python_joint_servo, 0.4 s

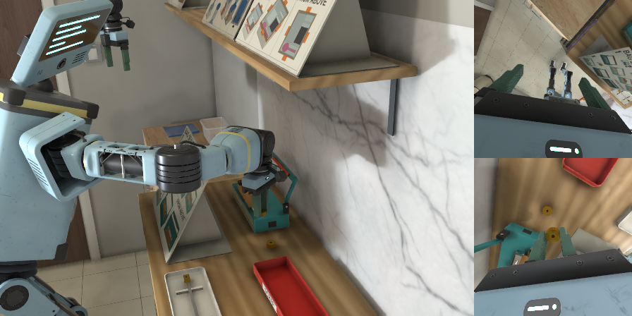R joints 126 76 -110 93 -87 82 -85, 464 -509 121, 0 0 -100, -98 -21 0, 26. L joints 148 34 -85 86 -60 115 -120, 451 192 455, 0 0 -100, 0 -100 0, 110. Torso joints 437. Base. Camera -401 -1426 799, 60 70 -38, 74 -67 -5
right.servo_j([2.205, 1.326, -1.918, 1.629, -1.521, 1.440, -1.489])
right.gripper.move(0.026)
left.servo_j([2.584, 0.601, -1.484, 1.509, -1.056, 2.004, -2.095])
left.gripper.move(0.110)
torso.move(0.437)
base.move(0.000, 0.000, 0.000)

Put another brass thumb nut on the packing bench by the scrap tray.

right.servo_j([2.082, 1.422, -1.937, 1.611, -1.564, 1.303, -0.984])
right.gripper.move(0.000)
left.servo_j([2.583, 0.601, -1.485, 1.507, -1.057, 2.005, -2.097])
